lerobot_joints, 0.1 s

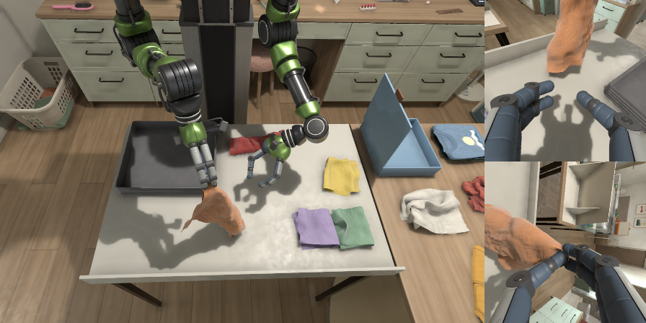R joints -29 -6 122 -3 -98 8, 507 -15 301, 80 28 -53, 50 18 85, 0, tips 0 -7 146, 12 5 147, -12 5 146. L joints 20 -19 91 63 -96 0, 396 122 117, 64 -55 -53, -65 -76 0, 30, tips 0 24 146, 12 -23 147, -12 -23 147. Torso joints 801. Base. Camera 828 35 868, -55 5 -83, 4 100 3
{"right_j1.pos": -28.8, "right_j2.pos": -6.1, "right_j3.pos": 121.9, "right_j4.pos": -3.1, "right_j5.pos": -98.2, "right_j6.pos": 8.2, "right_grip.pos": 0, "right_thumb_x.pos": 0.0, "right_thumb_y.pos": -6.9, "right_thumb_z.pos": 145.5, "right_index_x.pos": 11.5, "right_index_y.pos": 4.7, "right_index_z.pos": 147.3, "right_middle_x.pos": -11.5, "right_middle_y.pos": 4.7, "right_middle_z.pos": 146.3, "left_j1.pos": 19.6, "left_j2.pos": -18.7, "left_j3.pos": 91.2, "left_j4.pos": 62.6, "left_j5.pos": -95.7, "left_j6.pos": -0.2, "left_grip.pos": 24, "left_thumb_x.pos": 0.0, "left_thumb_y.pos": 24.2, "left_thumb_z.pos": 145.7, "left_index_x.pos": 11.5, "left_index_y.pos": -23.2, "left_index_z.pos": 146.9, "left_middle_x.pos": -11.5, "left_middle_y.pos": -22.9, "left_middle_z.pos": 146.9, "t1.pos": 800.5, "forward.pos": 0.0, "left.pos": 0.0, "turn_left.pos": 0.0}

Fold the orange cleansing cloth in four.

{"right_j1.pos": -29.0, "right_j2.pos": -6.0, "right_j3.pos": 121.7, "right_j4.pos": -2.9, "right_j5.pos": -98.3, "right_j6.pos": 8.4, "right_grip.pos": 0, "right_thumb_x.pos": 0.0, "right_thumb_y.pos": 9.6, "right_thumb_z.pos": 137.2, "right_index_x.pos": 11.5, "right_index_y.pos": -8.6, "right_index_z.pos": 140.2, "right_middle_x.pos": -11.5, "right_middle_y.pos": -7.0, "right_middle_z.pos": 140.6, "left_j1.pos": 19.6, "left_j2.pos": -18.7, "left_j3.pos": 91.2, "left_j4.pos": 62.6, "left_j5.pos": -95.7, "left_j6.pos": -0.1, "left_grip.pos": 24, "left_thumb_x.pos": 0.0, "left_thumb_y.pos": 23.9, "left_thumb_z.pos": 146.2, "left_index_x.pos": 11.5, "left_index_y.pos": -23.1, "left_index_z.pos": 147.0, "left_middle_x.pos": -11.5, "left_middle_y.pos": -22.8, "left_middle_z.pos": 147.0, "t1.pos": 800.5, "forward.pos": 0.0, "left.pos": -0.2, "turn_left.pos": 0.0}
